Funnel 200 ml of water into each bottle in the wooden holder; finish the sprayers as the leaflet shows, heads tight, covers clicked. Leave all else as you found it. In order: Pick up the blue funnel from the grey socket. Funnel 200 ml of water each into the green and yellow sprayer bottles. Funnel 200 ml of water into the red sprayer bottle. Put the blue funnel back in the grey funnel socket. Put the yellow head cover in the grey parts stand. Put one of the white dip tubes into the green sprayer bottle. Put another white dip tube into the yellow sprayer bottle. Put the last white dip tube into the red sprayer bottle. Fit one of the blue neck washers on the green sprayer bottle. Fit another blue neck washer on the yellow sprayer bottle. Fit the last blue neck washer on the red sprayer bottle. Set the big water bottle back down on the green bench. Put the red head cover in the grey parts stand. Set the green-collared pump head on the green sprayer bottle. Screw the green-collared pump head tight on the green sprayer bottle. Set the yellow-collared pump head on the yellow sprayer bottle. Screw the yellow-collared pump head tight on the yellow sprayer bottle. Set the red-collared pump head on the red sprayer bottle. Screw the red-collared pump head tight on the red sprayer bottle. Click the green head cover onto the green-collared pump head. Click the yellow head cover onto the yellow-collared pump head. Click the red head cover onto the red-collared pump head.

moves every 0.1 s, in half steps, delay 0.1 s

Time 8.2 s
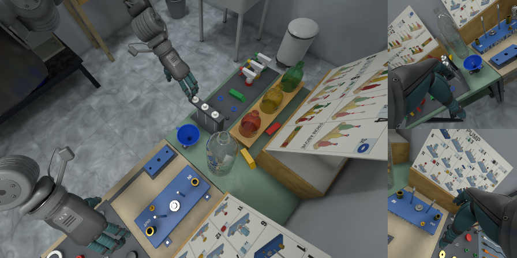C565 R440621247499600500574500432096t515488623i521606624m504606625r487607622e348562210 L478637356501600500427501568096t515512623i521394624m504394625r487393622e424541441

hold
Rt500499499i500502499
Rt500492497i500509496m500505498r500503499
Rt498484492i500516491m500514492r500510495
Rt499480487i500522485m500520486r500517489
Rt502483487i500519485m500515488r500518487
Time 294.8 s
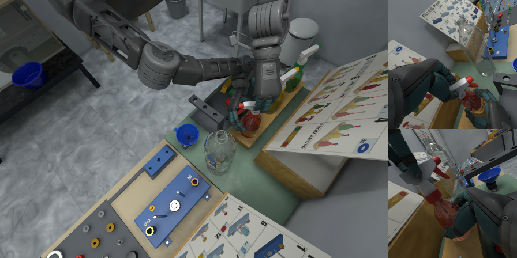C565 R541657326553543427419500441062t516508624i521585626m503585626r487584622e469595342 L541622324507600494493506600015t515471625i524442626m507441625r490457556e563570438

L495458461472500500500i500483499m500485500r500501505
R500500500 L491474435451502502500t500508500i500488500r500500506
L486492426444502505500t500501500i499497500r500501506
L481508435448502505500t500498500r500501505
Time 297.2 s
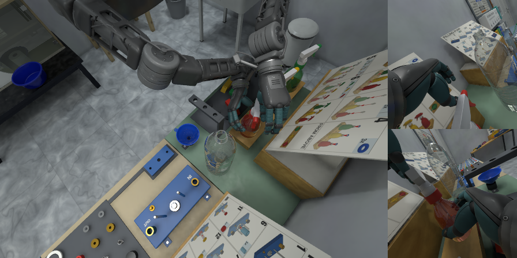C565 R541657326553543427419500441062t517508624i521585626m503585626r487583622e469595342 L542620306505588454491547588043t512482624i523425625m507424625r490459566e561584438

L455504561500498500500
L477504573
L510502575500498500500t502502501
L533500567t502503501
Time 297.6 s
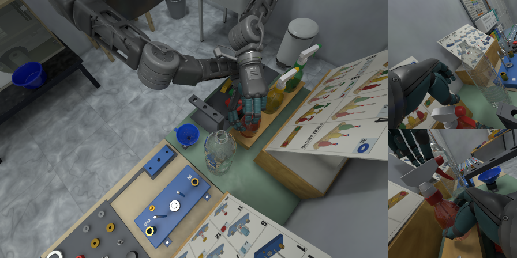C565 R541657327554543427420500441062t515507624i521584626m503585626r487583622e469595342 L532621319506588453490547588040t515479624i523425625m507424625r490459566e565589448

L540500547
L534498525t500503500e515484533
L520478507501494502500t499503500
L508462499504486505500t498502499
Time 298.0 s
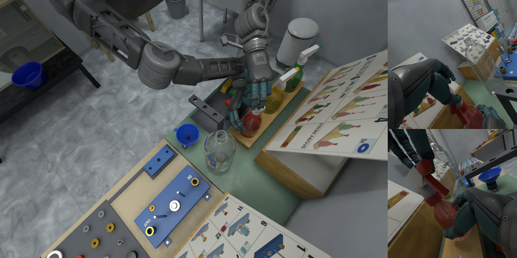C565 R542657326553543427419499441062t514507624i521584626m504585626r487583622e469595342 L539620327506588453489547588042t518481625i523425625m507424625r490459566e568587456

Rt502526497 L500468494511462511500t497501499
L501488491519440516500e477498436
R500500500 L501500491523424519500t499500500e464500415
L504502490523420521500t500499500e454498404
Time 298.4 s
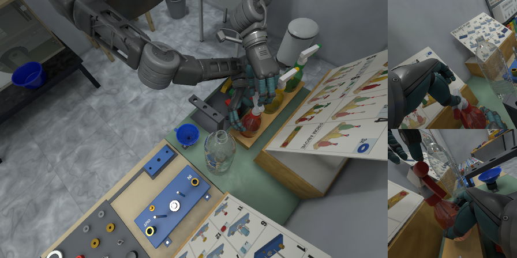C565 R541657326553543427419499441062t515507624i521584626m504585626r487583622e469595342 L540616327509592462465539585044t515483624i523425625m507424625r490459566e566586449

L505504491523418521500e443498400
L507504491523418521500e438490402
L507504491523420519500e431488407
L507506491523426519500e428486415
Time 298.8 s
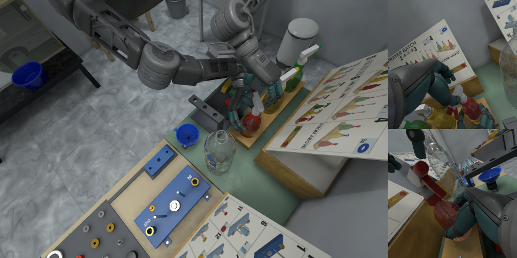C565 R541657326553543427419500441062t515507624i521584626m504585626r487583622e469595342 L541617326509599486415515550043t515482624i523425625m507424625r490459566e552585426

L503504492519440516500e437484433
L504504494513456512500e456478453
L503502497508476503500
L502500499
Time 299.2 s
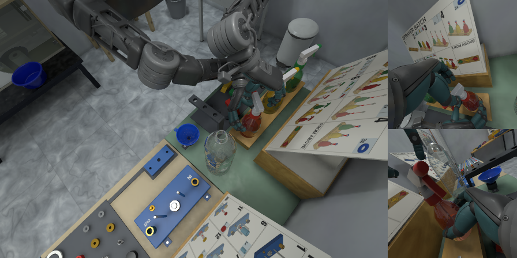C565 R541657326554543427420500441062t515507624i521584626m503585626r487583622e469595342 L542618325501600499401501515043t515482624i523425625m507424625r490459566e543581416

hold
L500500500500500500500
L500500500498498501500
L500500500499490503500e499488498
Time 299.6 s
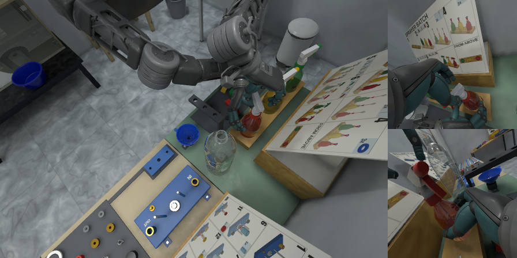C565 R541657326554543427420500441062t515507624i521584626m503585626r487583622e469595342 L542618325502600500401502514043t515482624i523425625m507424625r490459566e542581415

L503502501499480503500e494476490
L505500502498468501500e488468485
L503500503496464501500e484468482
L503498503496468501500e484472482
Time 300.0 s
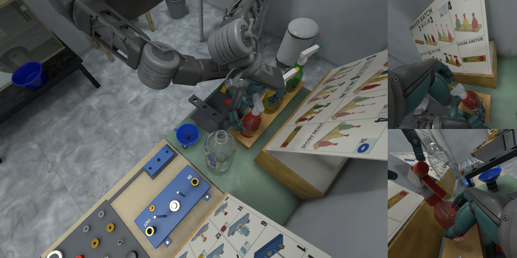C565 R541657326554543427420500441062t515507624i521584626m503585626r487583622e469595342 L542618325501600499400501501043t515482624i523425625m507424625r490459566e541577414

L503498501498476501500e486476486
L503500501500486500500
hold
hold
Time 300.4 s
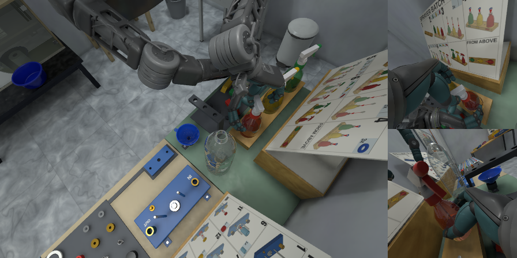C565 R541657326554543427420500441062t515507624i521584626m503585626r487583622e469595342 L543618325500600498402500482043t515482624i523425625m507424625r490459566e538573411

L500512500t500495500i500505500m500505500e500496500
Rt502526497m501492498 L500526500e503490501
L500532500i500505500
L502528499t500496500i500505500m500505500
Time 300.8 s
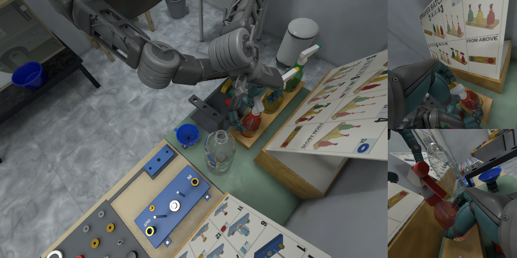C565 R541658326554543427420500441062t515507624i521584626m504584626r487583622e469595341 L543621325501600498402500482035t515478624i523429625m507428625r490459566e538572411

L500514500i500505500m500505500
L500506500t500497500i500505500
Lt500496500i500505500m500505500
Lt500496500i500505500m500505500
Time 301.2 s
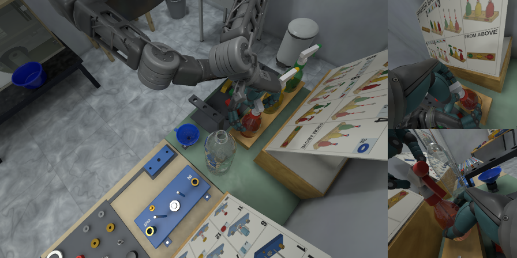C565 R541657326554543427420500441062t515507624i521584626m504584625r487583622e469595341 L543624325501600498402500482027t515475624i523434625m507433625r490459566e538573411

Lt500496500i500505500m500505500
Lt500496500i500505500m500505500
Lt500496500i500505500m500505500
Lt500496500i500506500m500505500
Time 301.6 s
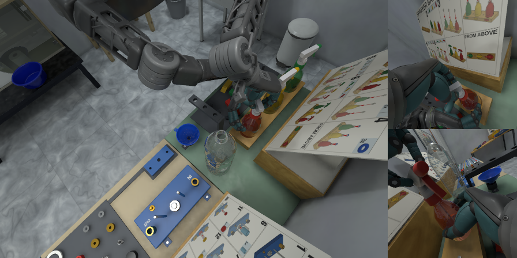C565 R541657326554543427420500441062t515507624i521584626m504584625r487583622e469595341 L543624325501600498402500482015t515470624i524440626m507440625r490459566e538573411

Lt499500500i500500499m500503500
Lt501485495i499508497m499506497r500500499
Lt503470488i497514494m499512493r500500497
L500500500500504500500t505460479i496520491m498518489
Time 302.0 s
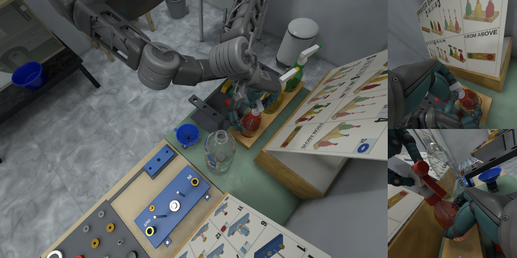C565 R541657326554543427420500441062t515507624i521584626m504584625r487583622e469595341 L543624325500600498402500482012t515469624i524442625m507442625r490459565e538573411

L500500500500528500500t505462480i496520491r500500497
L502500499500554500500t505461480i497521490m497519490r500500497
L502500499500570500500
L500500500500572500500i497522490m496517490r500500497
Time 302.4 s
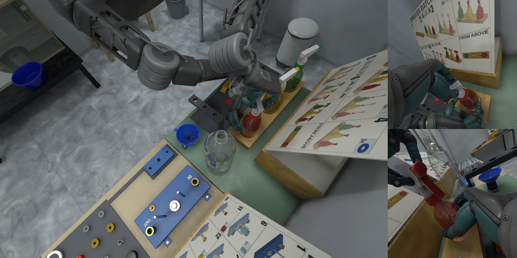C565 R541657326553543427419500441062t515507624i521584626m504584625r487583622e469595341 L543624325500600498400500507009t517467624i520442625m508444624r490459561e546573417

L499500498499572498500
L499500498499572498500t500462480i501524489m499514492r500499497
L497500499500574500500t498461480i495523490
L498500501500574500500
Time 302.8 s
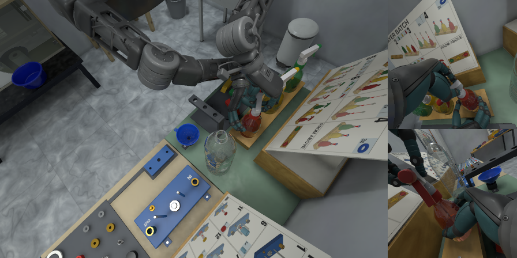C565 R541658326553543427419500441062t516507624i521584626m504584625r487583622e469595341 L543624325501600498417502555009t520467624i523441626m503446623r490459558e556573427

L500500500500574500500t498462480i497524489r500499499e534502549
L500500500500572500500
L500500500500572500500t497461480i495523489r500499499
L500502500499574498500e518504529
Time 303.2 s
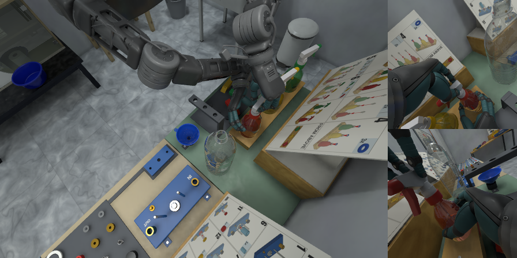C565 R541657326553543427419500441062t516507624i521584626m504584625r487583622e469595342 L543624325500600498449502586009t520467624i522441626m502446623r490458557e560573434

L500500500499574498500t494462480i497525488m502511494
R502500499500500500500 L500500500500488500500t490461479i494523490m502507496
L500500500
Lt491461479i497525488m503509495
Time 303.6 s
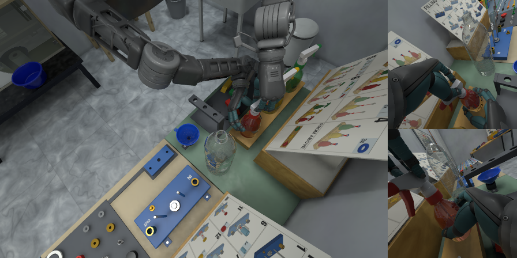C565 R541658326552543426419499442063t516507624i521585626m504585625r487584622e469595342 L543624325500600498472502596008t520467624i522440626m503447623r490457556e562574437

Rt499526497m500491499r501497500 Lt493463480m501513493
hold
L500500500500502500500
L500500500500514500500
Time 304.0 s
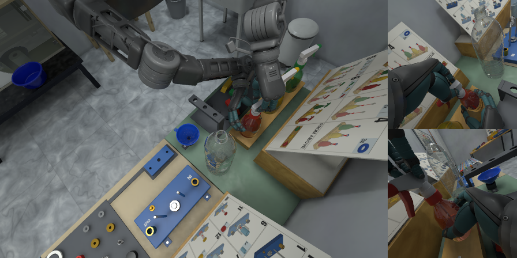C565 R541658326553543426419499442064t516506625i521585626m504585625r487584622e469595342 L543624325501600498467502594009t518466624i521440626m502445624r490457556e562574436

L500500500500526500500t493463480m503515492
L502500499500532500500
L500500500500532500500t491463480i498526488m502513493
L498500501500524500500t490462480m498510495
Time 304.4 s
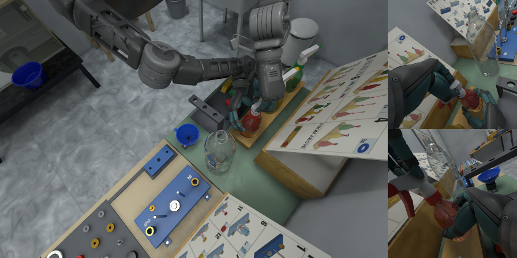C565 R541658326552543426419499442064t516506625i521585626m504585625r487584622e469595342 L543624324501600497483503599009t521467624i521440626m508446624r490457556e563574438

L498500501501518502500
R500500500500500500500 L500500500500498500500i497524490
hold
Rt497526497m500492499
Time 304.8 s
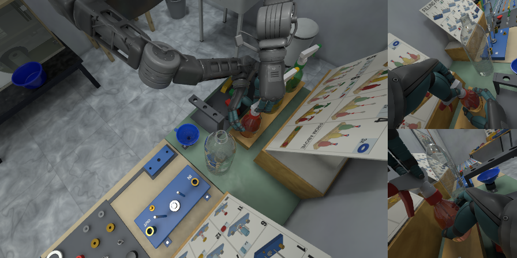C565 R541658326551543425418499443064t517506625i521585626m504585625r487583622e470595343 L543624324501600497487503599009t522467624i524439626m506447624r490457556e563575438

hold
hold
Rt497520498i500488499m500494499 L500500500500496500500t493469486i496518493m500506497
Rt499507500i500496500m500498500r500499500 L500500500500488500500t495489497i499506498m500502499
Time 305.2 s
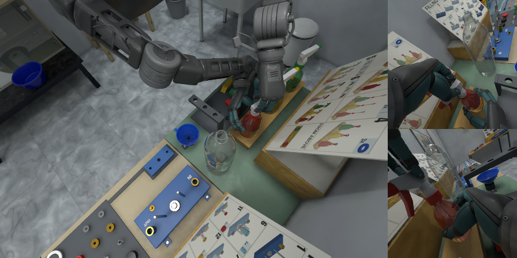C565 R541657326551543425417499444064t517506625i521585626m503585625r487583622e470595343 L543624324501600497486503599009t522467624i525439626m506447624r490457556e563575438

Rt500499500i500501500m500501500r500501500 L498498501500484500500t500501500i500499500m500499500
Rt501497500i500503500m500503500r500503500 L498498501500484500500t500503500i501497500m499498500
Rt500495500i500505500m500505500r500506500 L498498501500486500500t500505500i501495500m500496500
Rt499486499i500513500m500517499r500519500 L500498500501486502500t496513500i500486499m500483500r500502504
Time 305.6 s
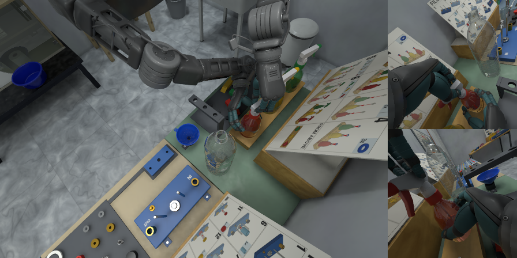C565 R541658326551543426418499443068t517504625i521587625m503587625r487585622e470595342 L543624325501600497476503597013t522469624i524438627m506444624r490457556e563574437

Rt499488499m501514500r500516500 L500498500500486500500t494511500i499489499m500483500r500501505
Rt499493500i500509500 L500500500500486500500t494506500i499494499r500501506
Rm501502500r500502499 L500500500500486500500m500496501r500501506
L500498500500488500500t498499500r500501505
